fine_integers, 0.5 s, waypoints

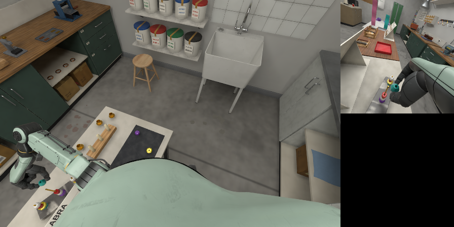R 413 496 206, -24 -10 -96, -39 92 0, 14, tips 19 32 149, 21 77 150, 9 53 80, -13 50 72. Base. Camera 98 -23 953, 53 -18 -83, -32 -95 0
41271,49616,20599,5733,-28215,754,1364,1947,3223,14898,2075,7693,15041,851,5301,8033,-1330,5035,7156,0,0,0

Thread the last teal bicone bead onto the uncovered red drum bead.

38839,49796,18896,5734,-28211,769,0,2036,3889,14781,2142,7080,14948,841,5291,8079,-1325,4954,7220,37,-1,-1
